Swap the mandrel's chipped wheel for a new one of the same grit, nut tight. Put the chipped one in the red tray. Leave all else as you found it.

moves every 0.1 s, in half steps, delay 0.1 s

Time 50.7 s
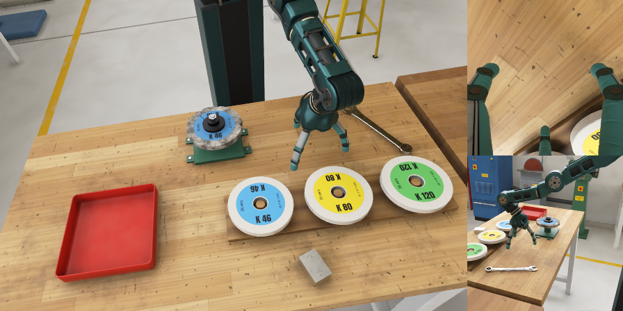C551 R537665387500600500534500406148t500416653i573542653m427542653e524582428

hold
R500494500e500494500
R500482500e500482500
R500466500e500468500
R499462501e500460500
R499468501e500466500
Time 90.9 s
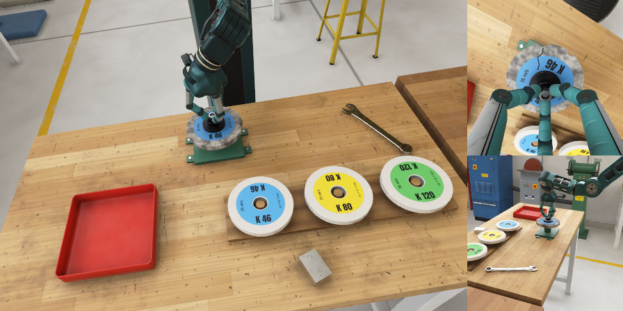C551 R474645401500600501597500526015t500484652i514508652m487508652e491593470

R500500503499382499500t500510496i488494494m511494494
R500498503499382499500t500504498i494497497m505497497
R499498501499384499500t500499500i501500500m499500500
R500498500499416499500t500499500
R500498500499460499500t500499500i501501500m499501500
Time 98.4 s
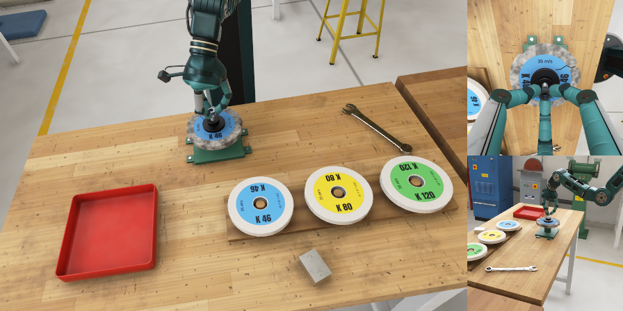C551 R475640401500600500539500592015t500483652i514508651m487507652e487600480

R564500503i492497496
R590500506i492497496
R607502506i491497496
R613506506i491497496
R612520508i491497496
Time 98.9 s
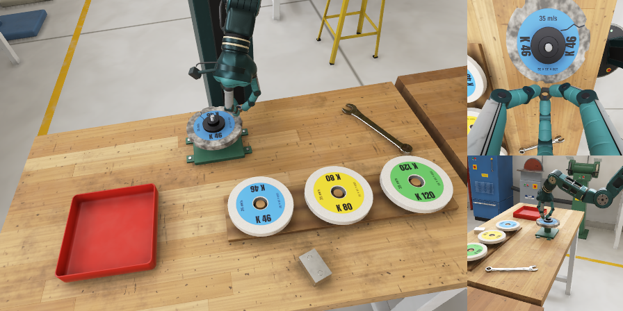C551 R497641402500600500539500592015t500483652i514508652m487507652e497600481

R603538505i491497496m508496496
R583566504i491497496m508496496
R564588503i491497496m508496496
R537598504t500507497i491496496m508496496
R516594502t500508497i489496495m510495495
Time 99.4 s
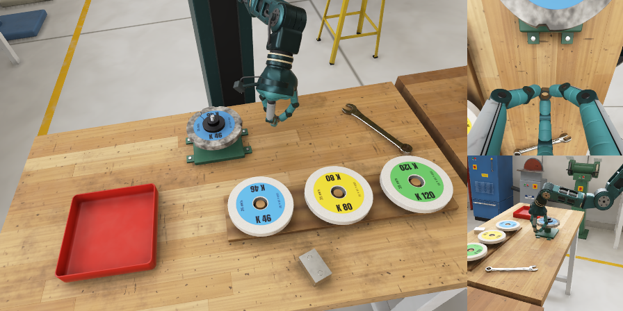C551 R517659403499600501539500592015t500483652i514508652m487507652e505600482

R503574500t500509496i488495494m511494494
R500550500i487495494m512494494
R500532500i487495494m512494494
R500524500t500506497i491497496m507496496
R500512500i491497496
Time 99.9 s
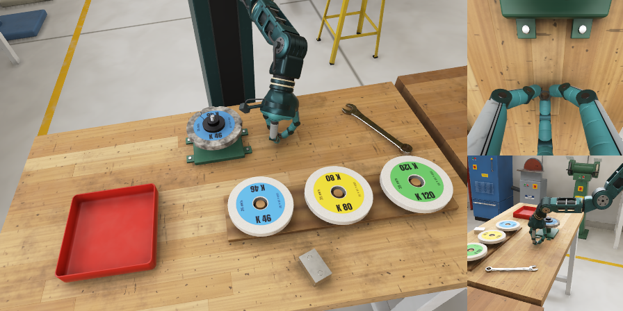C551 R517671403500600500539500592014t500484652i514508652m488507652e505599481

Rt500505498i493498497m506497497
Rt500502499i498499499m502499499
Rt500499500i501500500m499500500
Rt500499500
Rt500498500i501501500m499501500
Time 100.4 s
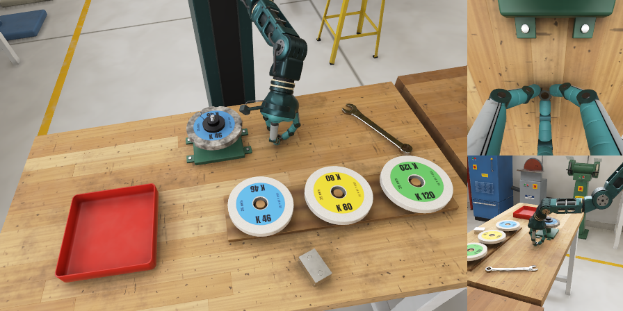C551 R517672403500600500539500592017t500482652i515509652m486508652e505599480

Rt500498500i502501500m498501500
Rt500495500i505503500m495503500
Rt500494500m494503500
Rt500494501
Rt500496501
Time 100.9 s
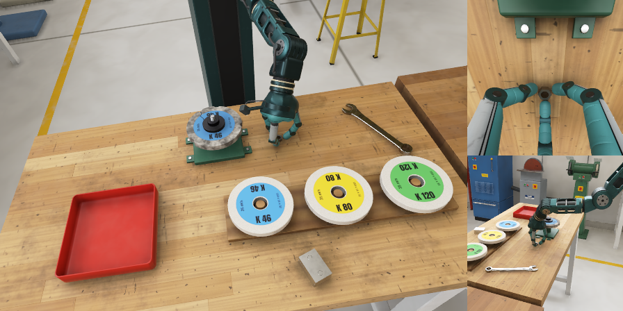C551 R517672403500600500539500592029t500476652i519511652m481511652e505599480

Ri501501501m499501501
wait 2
R500488500t500494500i505503500m495503500
R500470500t500493500i506504500m494503500
R500440497t500498500i504502500m496502500
R499416499t500502500
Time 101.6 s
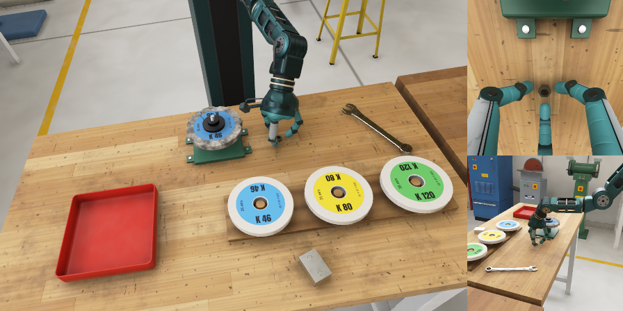C551 R517668403500600500539500592042t500469652i524514652m476514652e505600482

R489400500
R472400499
R448410497
R425428493
R407454494
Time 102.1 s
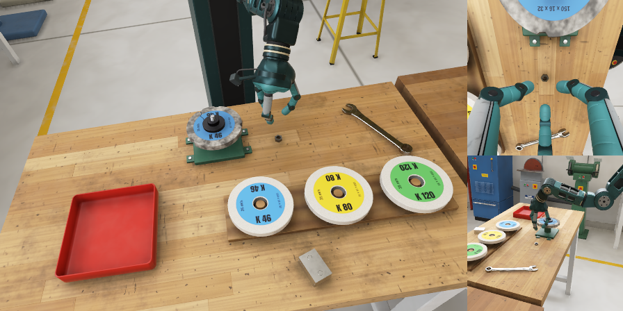C551 R510644403500600500539500592041t500472652i525514652m475514652e501600482

R395472494
R391490495
R390498494
R398508494
R414516493
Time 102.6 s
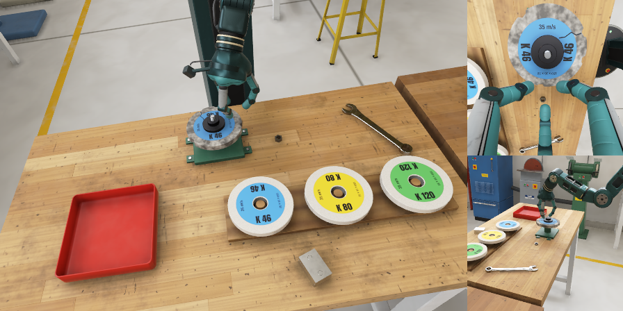C551 R483639401500600500539500592041t500472652i525514652m475514652e490600480

R448530497
R480538499
R499536501
R503528500
R503516500
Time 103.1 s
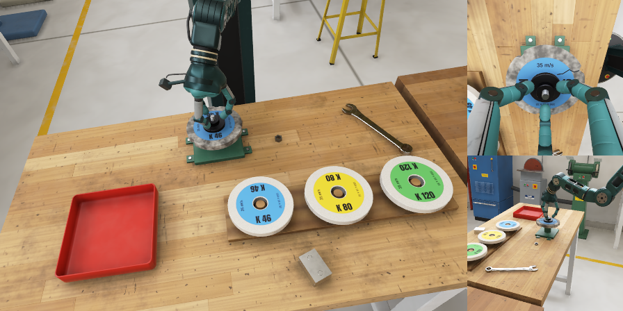C551 R474647401500600500539500592041t500472652i525514652m475514652e487601481

hold
hold
Rt500503500i498499500m502499500
Rt500505500i496498500m504498500
Rt500505500
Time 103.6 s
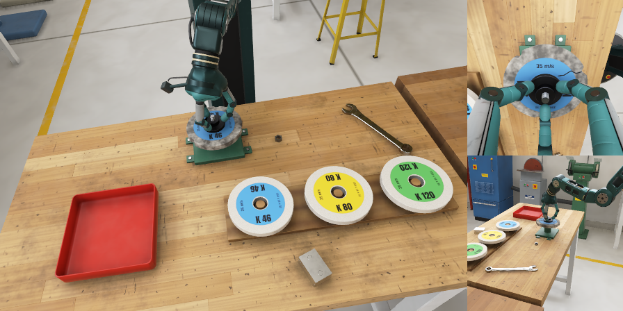C551 R474648401500600500539500592040t500472652i525514652m475514652e487601482

Rt500501500i496498500m504498500
Rt500499500i496498500m504498500
Ri496498500m504498500
Rt500504499i496498499m504498499
Rt500511496i489494495m511494495
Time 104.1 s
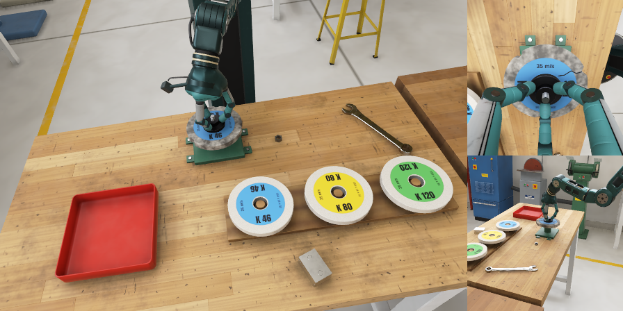C551 R474648401500600500539500592031t500475653i520512653m480512653e487601482

Rt500516493i482490490m518490490
Rt500514494i480489489m520489489
hold
hold
R500488500
R500474500
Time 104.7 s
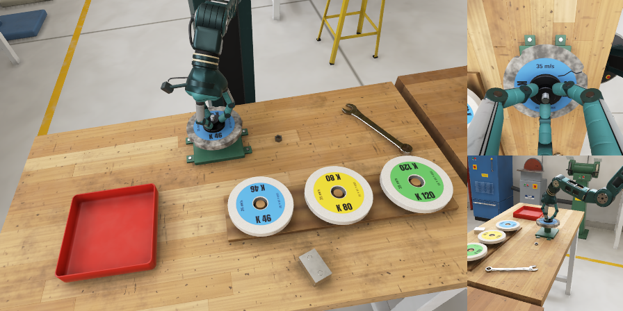C551 R474648401500600501539500592026t500479651i519511652m481511652e487601482

R501458499
R500448500
R496442501
R487446504500502500500
R459464509500506500500
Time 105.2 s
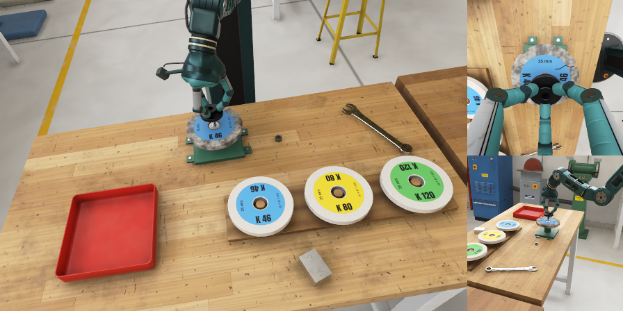C551 R473637401500600500539500592026t500479651i519511652m481511652e487600480

R429484515501510501500
R405496521501512501500
R397498525500512500500
R393504526500514500500
R396512526500516500500
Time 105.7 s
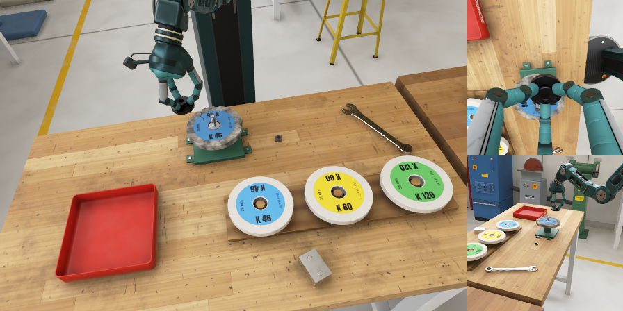C551 R450634406500600500549500587026t500479651i519511652m481511652e477599481

R405532521500518500500i481490489m520490489
R416554519500520500500i480490489m520490489
R437578515500518500500i480490489m520490489
R460592510500518503500i480490489m520490489
R481600506500516503500i480491489m520490489
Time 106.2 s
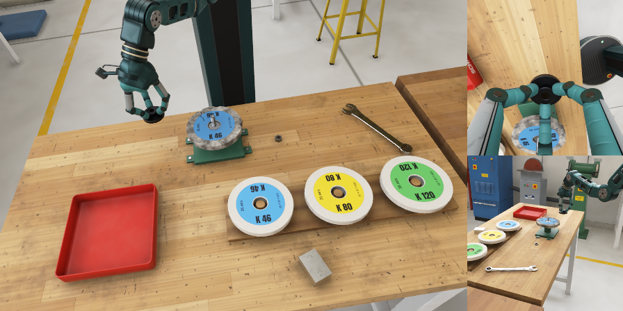C551 R431648410501600501561499579026t500479651i519511652m481511652e471598482

R494596503499514501500i480491489m520490489
R501576501499510501500i480491489m520491489
R503552500499506501500i480491489m520491489
R501532499i480491489m520491489
R501522499t500509496i485493493m515493493
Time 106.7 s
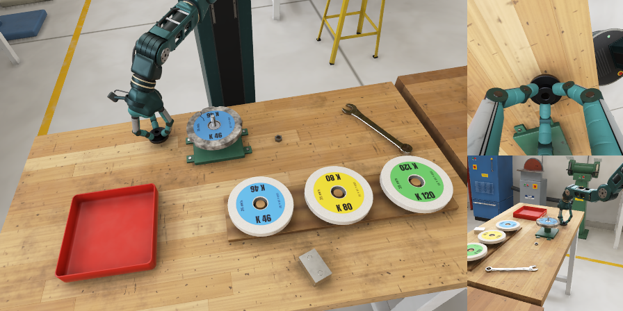C551 R430668411500600501569500573026t500479651i519511652m481511652e470598482

R500512500t500503499i495498498m505497498
Rt500499500i501500500m499500500
Rt500499500
Rt500498500i501501500m499501500
Rt500498500i502501500m498501500
Rt500497500i502501500m497501500
Rt500498500i502501500
